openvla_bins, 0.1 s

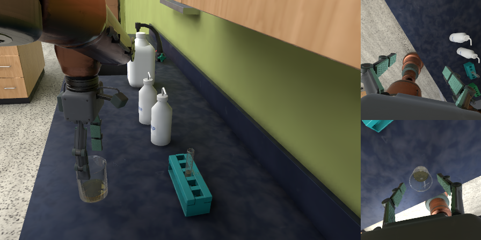R -213 91 635, -7 88 47, 1 47 -88, 100. L -390 -385 855, -7 88 47, 87 28 -40, 138. Camera 508, 7 -88 -47

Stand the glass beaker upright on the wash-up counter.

125 120 123 128 128 128 185 128 128 128 128 128 128 255
